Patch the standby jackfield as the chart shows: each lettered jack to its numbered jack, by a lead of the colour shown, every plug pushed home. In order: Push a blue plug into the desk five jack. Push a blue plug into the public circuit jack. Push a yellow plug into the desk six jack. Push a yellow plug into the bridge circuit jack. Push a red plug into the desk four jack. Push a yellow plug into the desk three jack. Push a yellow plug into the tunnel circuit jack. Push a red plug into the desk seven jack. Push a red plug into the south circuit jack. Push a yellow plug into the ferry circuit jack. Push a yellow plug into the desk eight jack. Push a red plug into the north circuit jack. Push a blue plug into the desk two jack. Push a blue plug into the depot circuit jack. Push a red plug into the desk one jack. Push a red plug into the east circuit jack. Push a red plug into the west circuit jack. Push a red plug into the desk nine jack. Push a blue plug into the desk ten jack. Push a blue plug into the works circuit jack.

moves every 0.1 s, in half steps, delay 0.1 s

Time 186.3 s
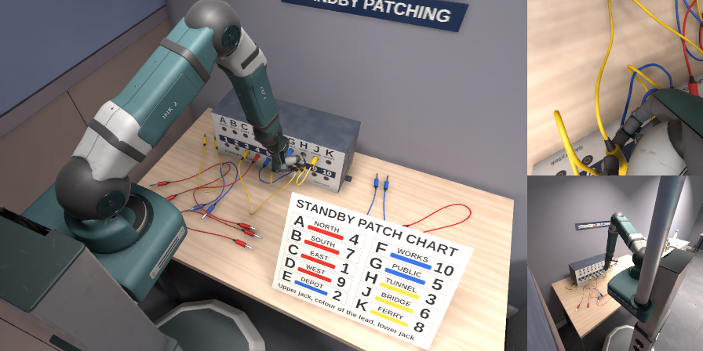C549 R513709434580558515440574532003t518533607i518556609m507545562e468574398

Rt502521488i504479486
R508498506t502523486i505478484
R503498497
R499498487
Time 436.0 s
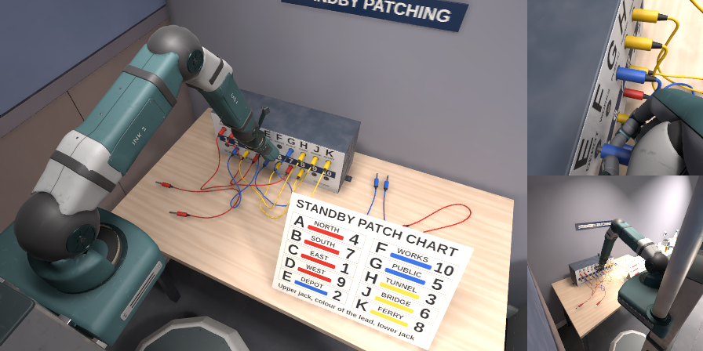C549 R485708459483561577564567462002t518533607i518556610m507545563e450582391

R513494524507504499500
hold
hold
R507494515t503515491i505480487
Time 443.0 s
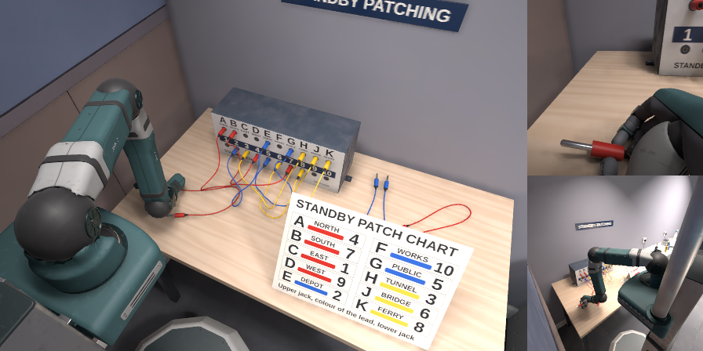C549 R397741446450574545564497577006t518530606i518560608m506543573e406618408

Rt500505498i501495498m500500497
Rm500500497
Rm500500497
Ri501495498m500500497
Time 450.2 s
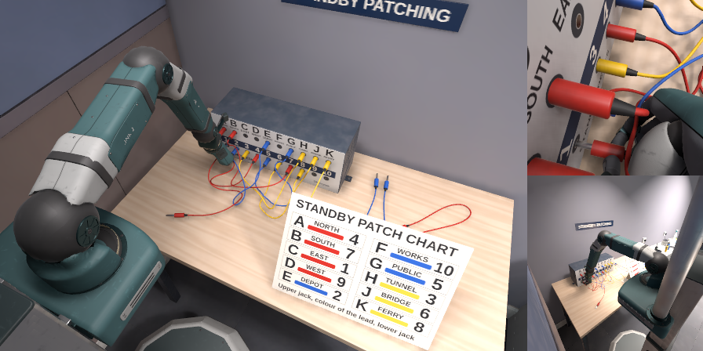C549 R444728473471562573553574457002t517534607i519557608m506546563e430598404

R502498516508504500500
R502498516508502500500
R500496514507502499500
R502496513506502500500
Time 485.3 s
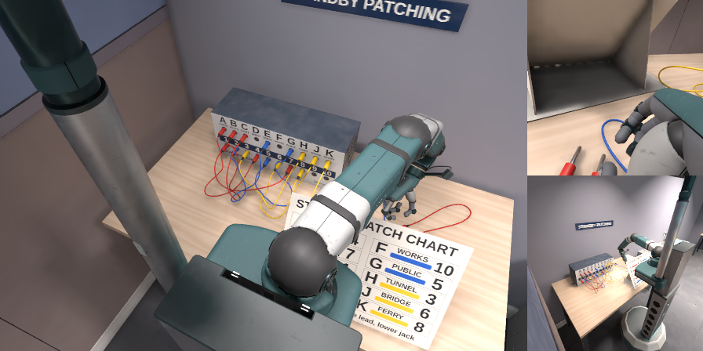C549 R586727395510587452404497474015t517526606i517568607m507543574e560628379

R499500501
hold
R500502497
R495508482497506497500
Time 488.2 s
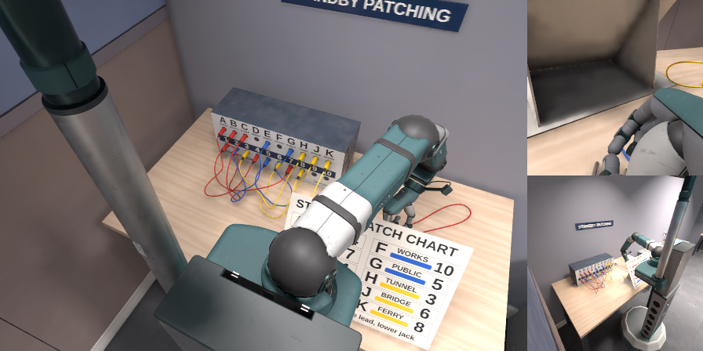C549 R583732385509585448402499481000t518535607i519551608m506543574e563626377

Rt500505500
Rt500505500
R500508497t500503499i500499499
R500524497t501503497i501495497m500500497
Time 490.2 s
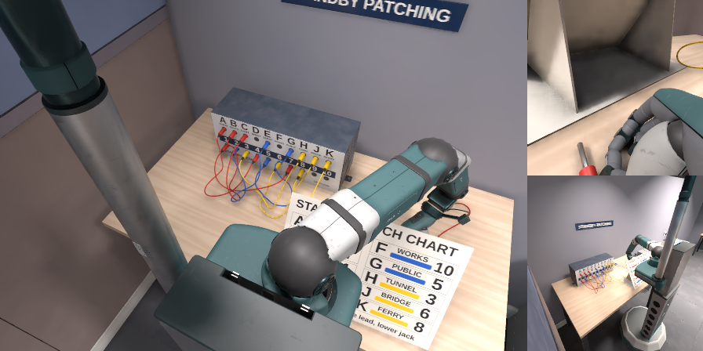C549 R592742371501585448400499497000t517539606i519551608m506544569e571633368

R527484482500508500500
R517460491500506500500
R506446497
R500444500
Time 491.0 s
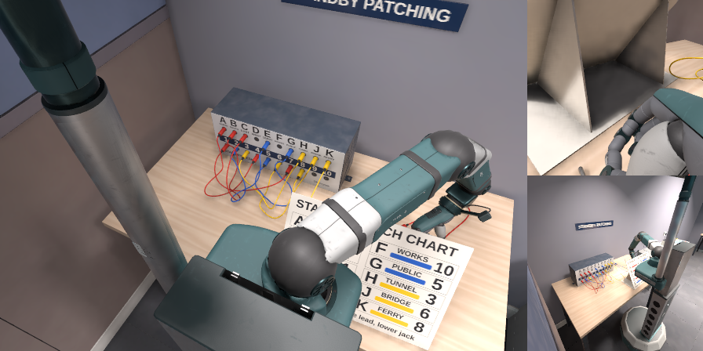C549 R597729367498585448400499502000t517539606i519551607m506544569e574624363

hold
R500500500 B504500501
B513500501
B522500500
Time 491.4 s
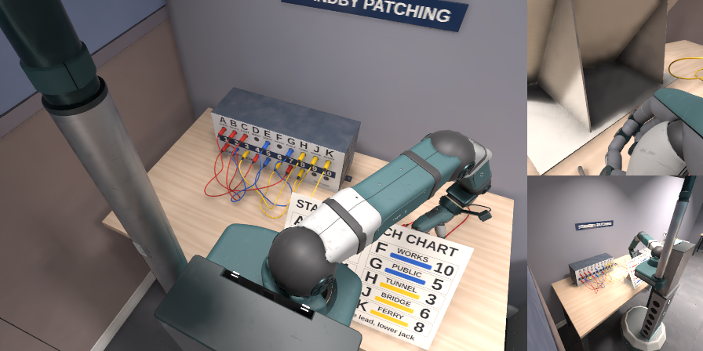C549 R597729368498586448400499502000t517539606i519551607m506544569e574624363

B522500499
hold
hold
hold
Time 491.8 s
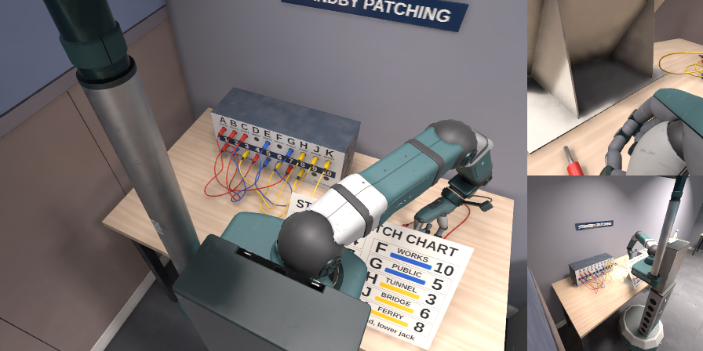C549 R601729375498585448400499502000t517539606i519551607m506544569e577624370

hold
hold
hold
hold
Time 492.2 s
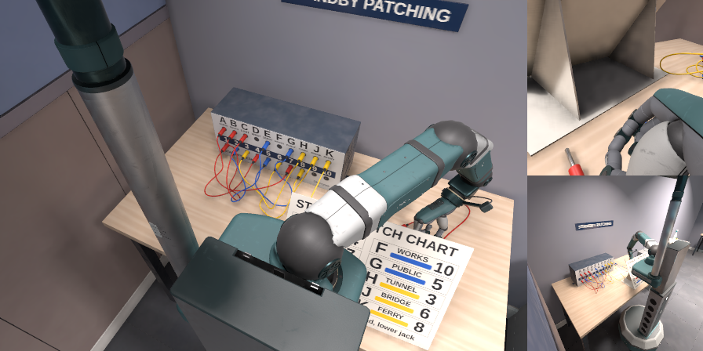C549 R601729374498585448400499502000t517539606i519551607m506544569e577624369

R496504507490504502500t501500500i500501500
R494510513480508504500t500494502i499508500m500500502
R494512516475510504500t500489500i498516500m500501503
R494510513478510504500t499487501i498517500m500501504
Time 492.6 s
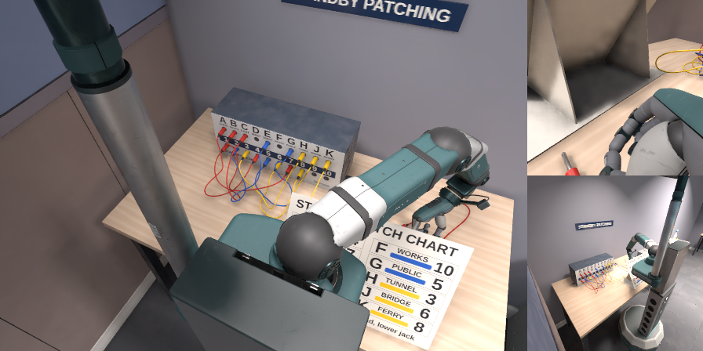C549 R600730376494580441400497506000t518537607i519555607m506544569e577629371

R495508509485506502500t499489501m500500502
R497504503i499505500m500500502
R500500500500500500500t500497499m500499502
hold
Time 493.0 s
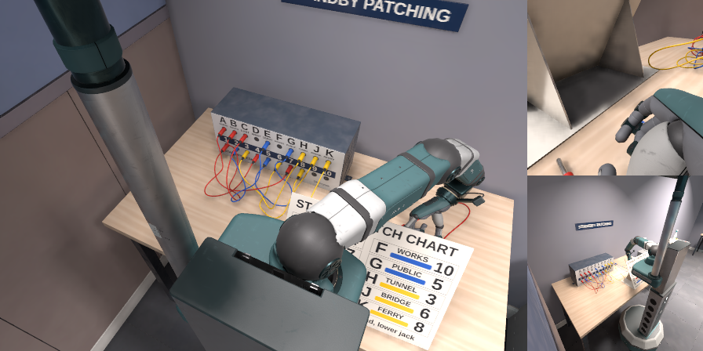C549 R599731377491574434401497510017t517525608i517570608m506544573e576638372

R503502497t500500499
R515510481500506500500
R526520462500512500500
R529532456500514500500
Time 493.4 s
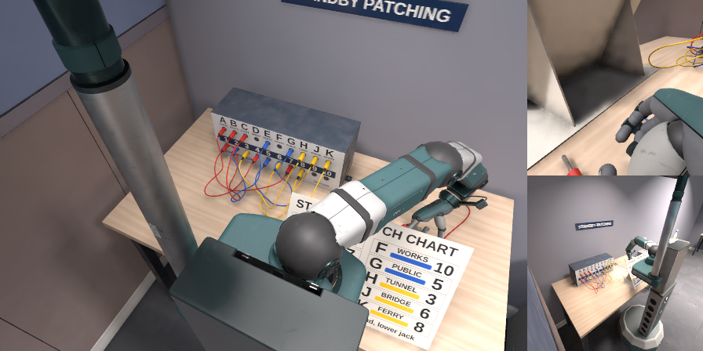C549 R601733374489574434401497513017t517524606i517570608m506543574e577639371

R524538462500512500500
R513538479
R505532494
R499520501
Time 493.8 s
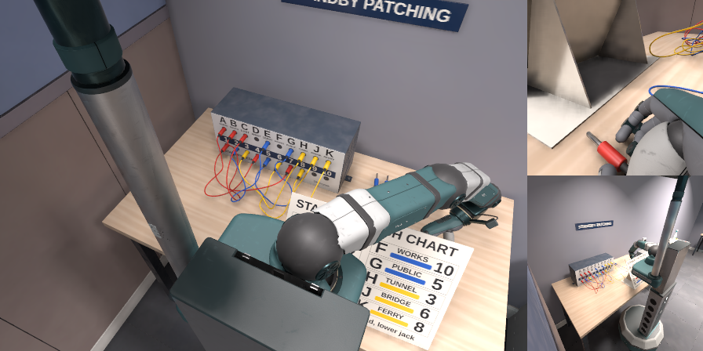C549 R605740367484574435402496520017t517524606i517570608m506543574e580649364

hold
R497504500500500500500
hold
Rt499505500i501495500
hold
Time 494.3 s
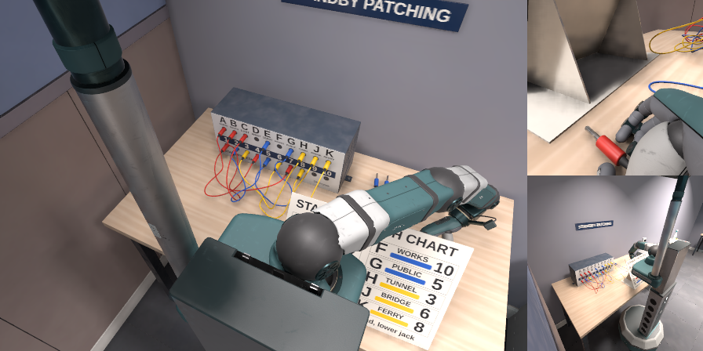C549 R605742368484574435402497520017t519524606i517570608m506543574e580652364

hold
Ri500495500
Ri500495500
Rt498502500i500495500
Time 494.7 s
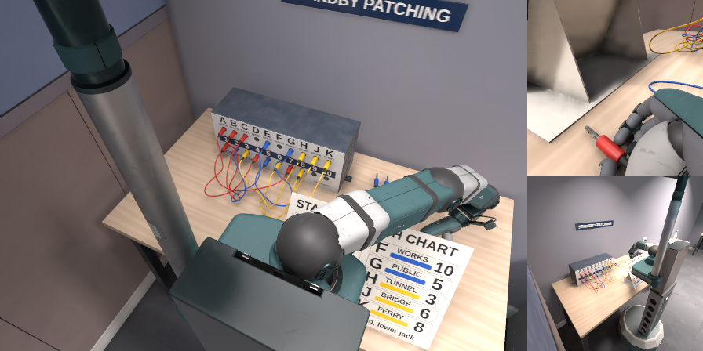C549 R605742368484574435402497520010t519528606i518563608m506543574e580652364

R500502500t499503500i501495500
Rt499504500i501495500
Rt499500500i500499500
Rt499501499i500498498m500500499
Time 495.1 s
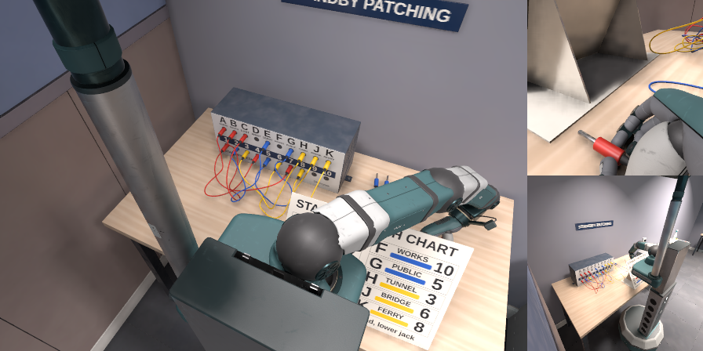C549 R605742368484574435402497520006t519530606i519559608m506543574e580652364

Rt499503498i500497497m500500497
Rt499504499
Rt499505499i501496498m500500497
Rm500500497
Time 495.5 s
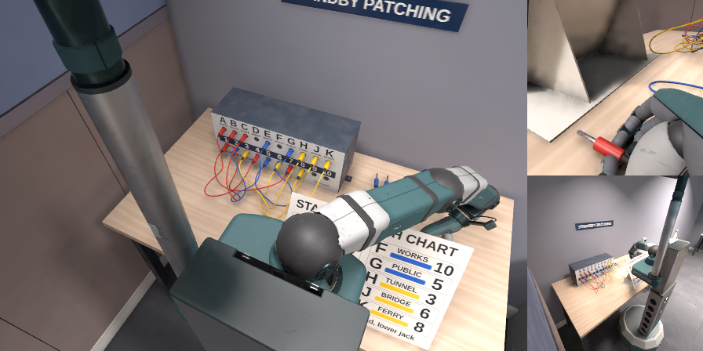C549 R605742368484574435402497520005t519532606i518559607m506544572e580652364

Ri501495498m500500497
Rm500500497
Rm500500497
Rt499505498i501493497m500500497
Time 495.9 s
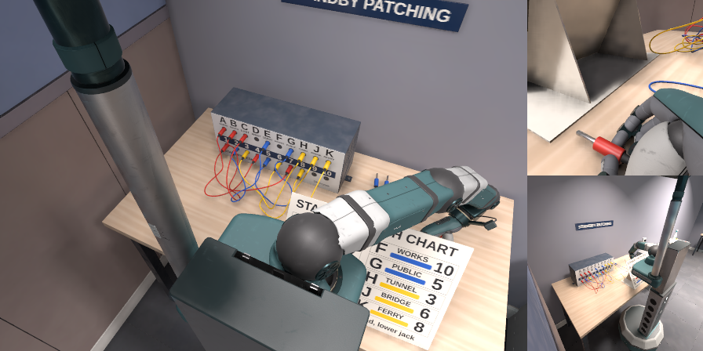C549 R605742368484574435402497520004t519533606i518559608m506544568e580652364

Rt500511494i502487492m500500497
R497498500t501518490i504481487m500501498
R499480501t502519489i505480486m500501498
R499456501499500499500t502518491i504480487m500501498
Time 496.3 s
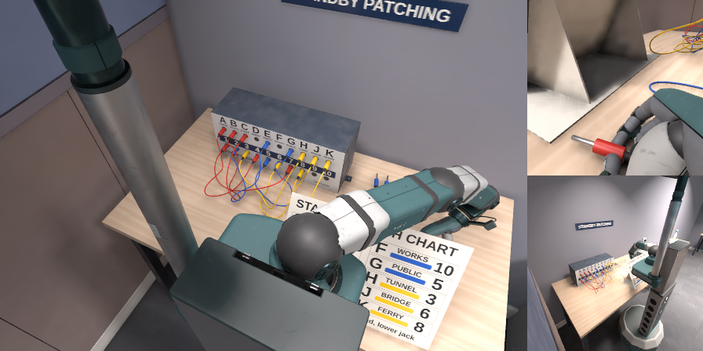C549 R605741368484574435402496520002t518534605i518558607m506544565e580652364

R497432506494506492500t502514494i503484491m500501498
R494416513485512484500t502510496i503487493m500501497
R490406523474522472500t502511495i502486492m500500499
R485406532465532461500t503514493i503484490
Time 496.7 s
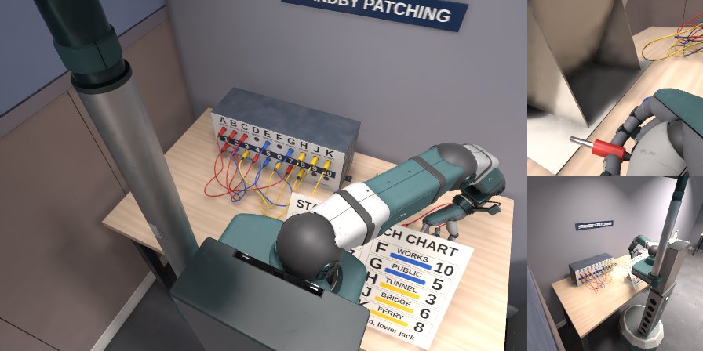C549 R604726370487570430404507526003t517534605i518558608m506546562e580636366

R482408535464538457500t503516491i504483488
R483412533468540455500t503518490i503481486
R486418530472544453500t503520488i504479484
R486422530475546453500t504520489
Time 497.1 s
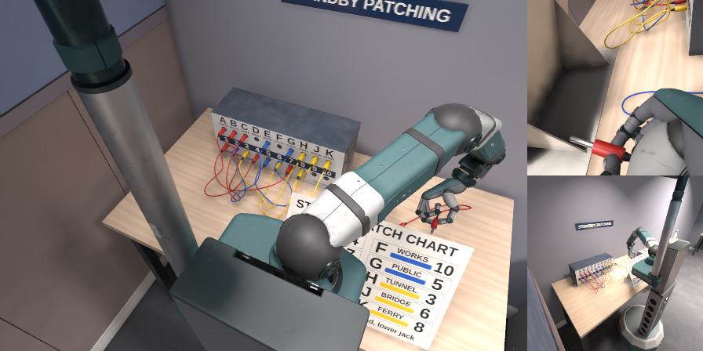C549 R600706377486556418423546544002t517534605i518558608m506545562e575613369

R486426530479548454500
R488428532484550456500
R489430530488552454500
R493432532492552455500
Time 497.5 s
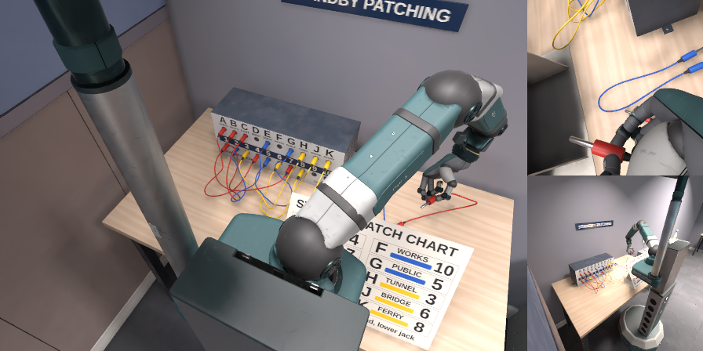C549 R596690384474550417462574556002t517534606i519558608m506545562e567595368

R499434531499554456500
R502436531503554457500
R503438532508556459500
R503438532511556461500
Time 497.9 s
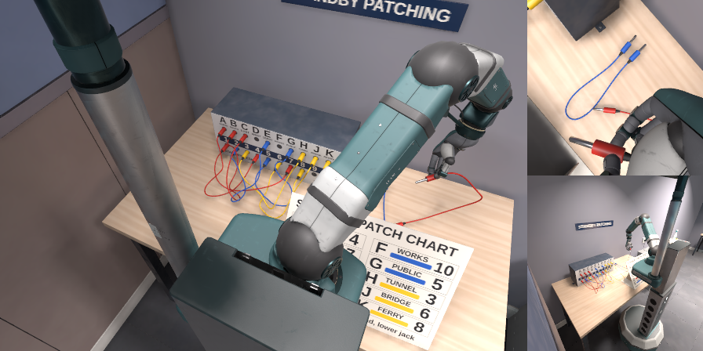C549 R595676392461560430512578561002t517534606i519558608m506545562e556579363

R503438532514558464500
R504438531518558468500
R509436529521558471500
R508434526524560473500
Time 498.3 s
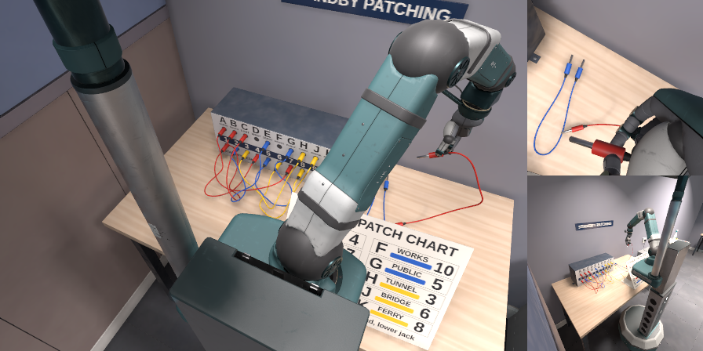C549 R596664400455578457556563554002t517534606i519558608m506545562e545567355

R511434523527560476500
R512434522529560480500
R514432521532560483500
R512428519533560487500
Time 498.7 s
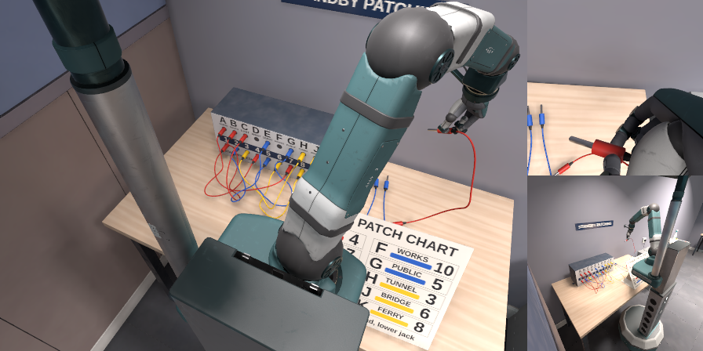C549 R598650407458591494585542532002t517534606i519558608m506545562e534558346

R506418514532560494500
R502416510530556500500t505516491i504482487
R500446506518536500500t504512494i503485490m500500499
Rt504508497i502489493
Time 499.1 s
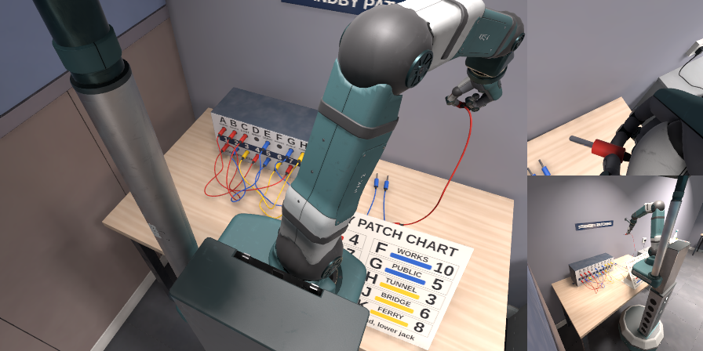C549 R600633411468590530594534502002t518534606i518558608m506545562e524554338

hold
R501500501t502508497m500500501
hold
hold
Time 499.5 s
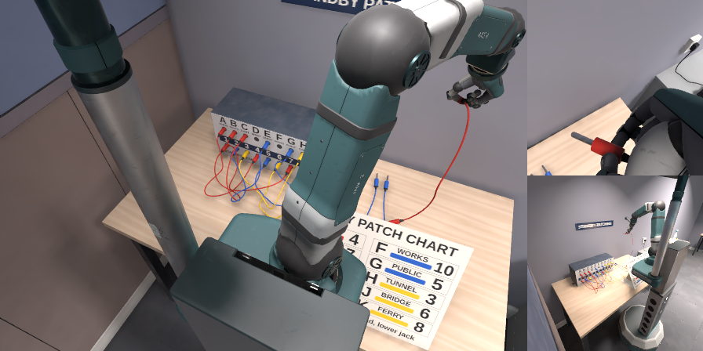C549 R600632411468589532594534500003t520534606i518558608m506545562e523553337

hold
R496454502510526507500
R489404501519550512500
R473382497519552515500
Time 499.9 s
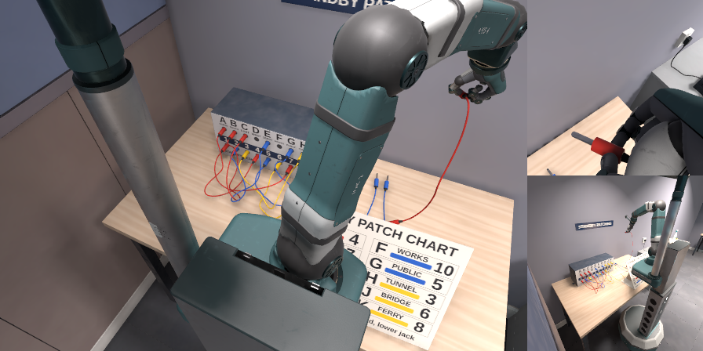C549 R600626412470586540592537490003t520534606i518558608m506545562e522553336

R462382498514542518500t501509496i503488492
R453384501508532518500t501512495i503486491
R442388504502524518500t501514494i503484489
R425400508499512516500t502516492i501482486
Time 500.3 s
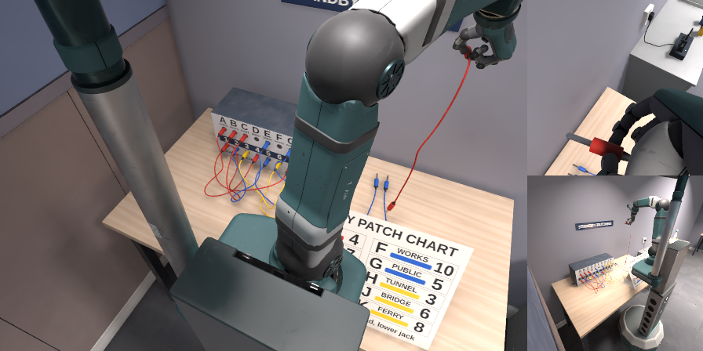C549 R591600412475579556581549468003t519534606i521558609m506545562e514551330

R412412515499502513500t503518490i503481485
R401424521496494510500t503520489i505480484
R392432527495486509500
R386446531496480507500
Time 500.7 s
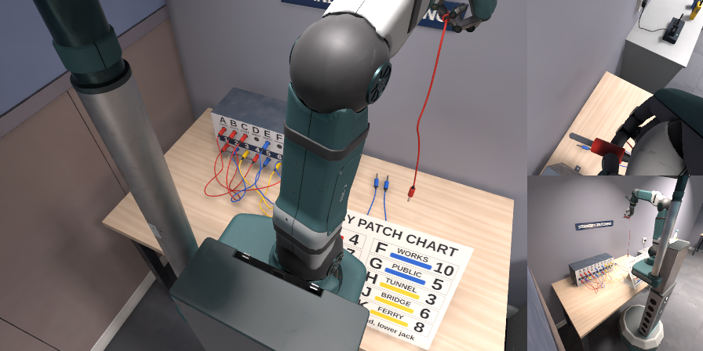C549 R573582414469577556576556466003t519534606i519557608m506545562e510551327

R379460536497478506500
R373476539499474504500
R370486539500470503500
R370492539500470503500
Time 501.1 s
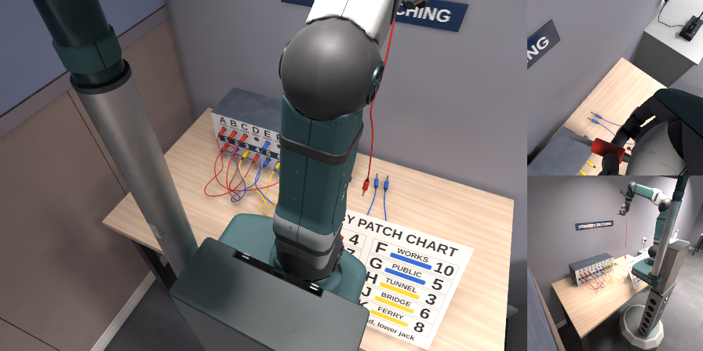C549 R548574421458576549579558478003t519534606i518557608m506545562e507550325

R369494538500472503500
R368498540500474503500
R367500537500474503500
R366502535502476504500
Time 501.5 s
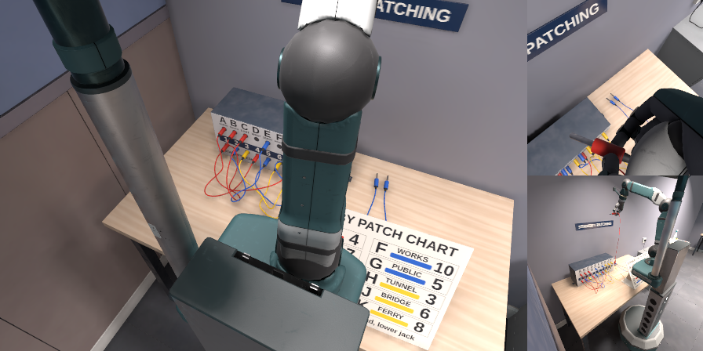C549 R522573428448575540580559494003t519534606i518557608m506545562e507550324

R364504528502478504500
R362508519502478504500
R363512509503480506500
R364514501503482506500
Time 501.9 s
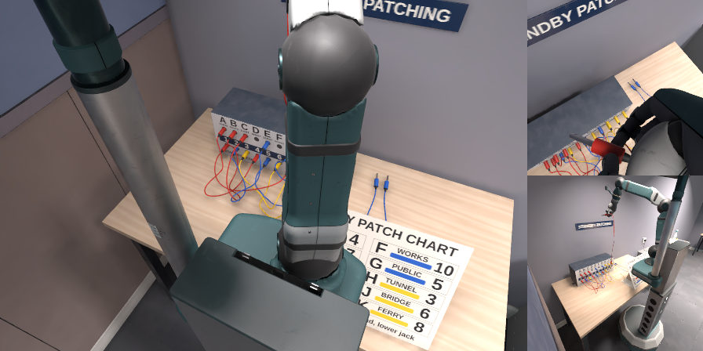C549 R495574433440573532578562507003t519534606i518557608m506545562e506551327

R362514494503484508500
R364518493503486508500
R365520492503486508500
R365526489505488510500
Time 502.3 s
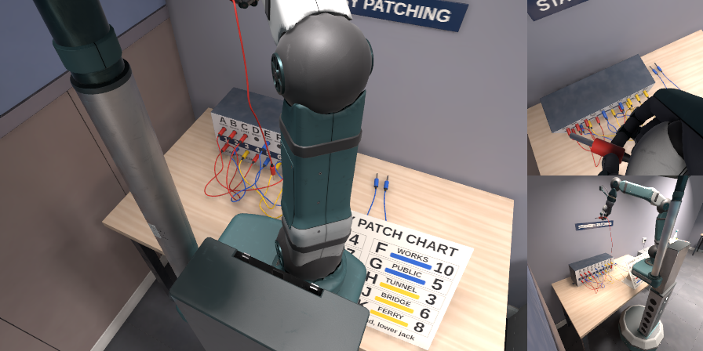C549 R468577432433569527574565516003t519534606i518557608m506545562e505551328

R366534487506490511500
R369540484506492514500
R380540484506494514500
R422526489
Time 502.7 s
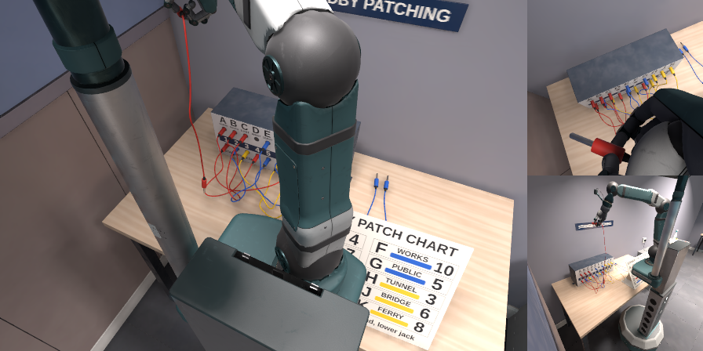C549 R442584430426562526567570523003t519534606i518557608m506545562e503551330

hold
R491504495501498501500
R496502496t503516492i504482487
Rt503512495i503486490m500500499
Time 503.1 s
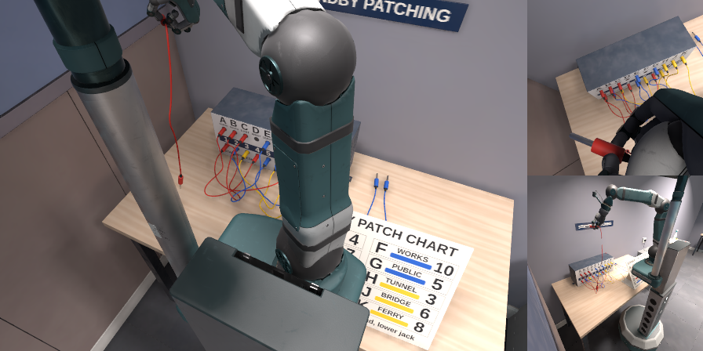C549 R435586429424560525565572525003t519534606i518557608m506545562e502551330

Rt503508498i503489493
hold
Rt502508497i501488492
Ri497488491m500500501
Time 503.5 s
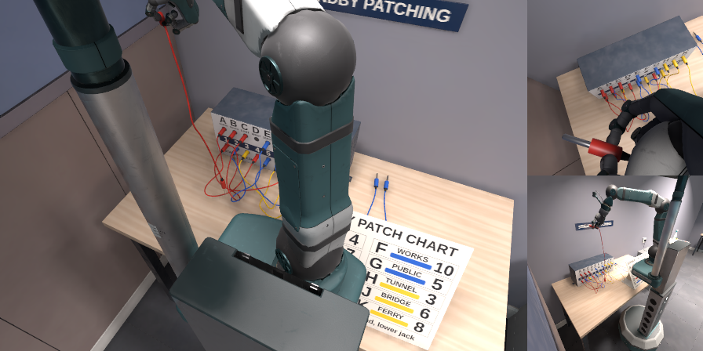C549 R435586429424560525565572525003t519533607i525557608m506545561e502551330

R497500500
R462516498500500506500
R416534492503498511500t504509495i499489492
R392554489504500517500t504510495
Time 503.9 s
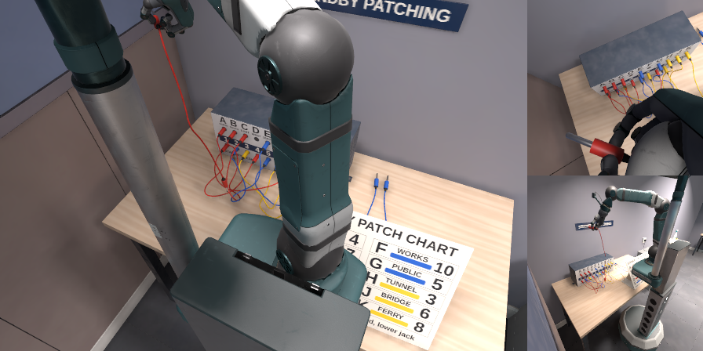C549 R429588429422557526563574525003t519533607i520557608m506545562e501551331

R392566489502502518500t504512494i501486491
R400578488503504521500t503515493i501484489
R409588491503506521500t503517491i502483487
R422598494501510523500t502519490i504482486
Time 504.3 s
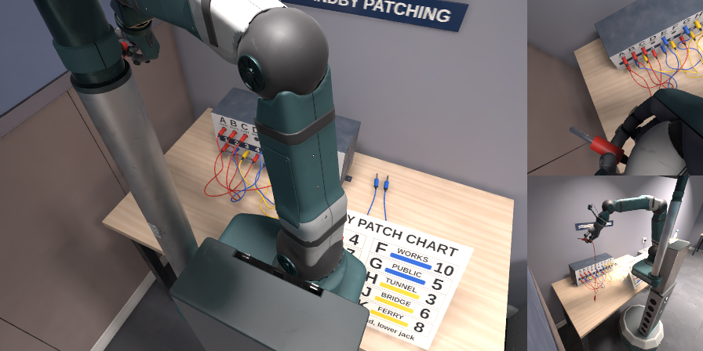C549 R407603427416546528553581526003t521533606i519557608m506545562e496552335

R438606498501512523500t502521489i504481485
R476612505501514520500t502520489
R516616515501518517500
R548612522499520513500
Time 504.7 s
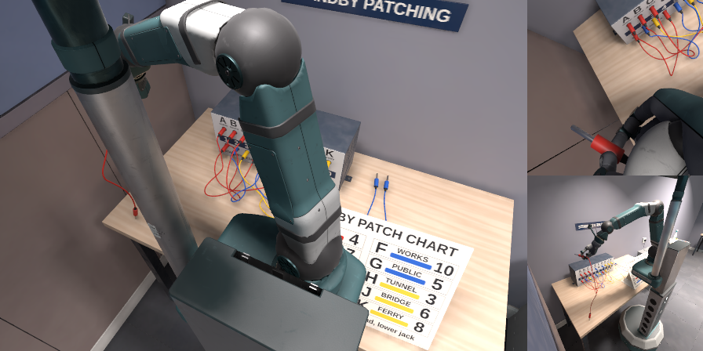C549 R397625428413533537543587522002t522534606i519557608m506545562e489554340

R564606528500520508500
R573600533500520506500
R578594538499520504500
R583592537497520503500
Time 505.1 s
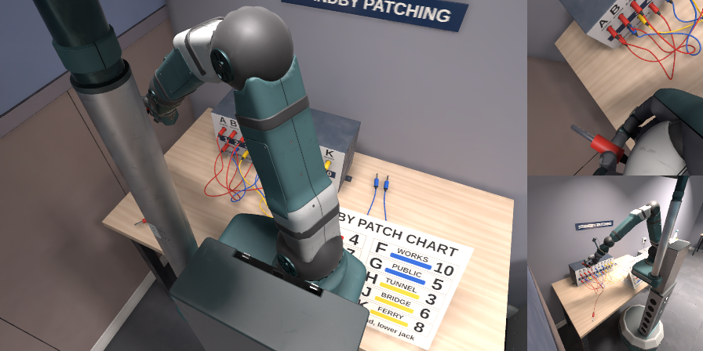C549 R411648435418528549540590516002t522534606i519557608m506545562e487556346

R584592532499520501500
R585592525499520501500
R586590518499520501500
R585586510500520503500
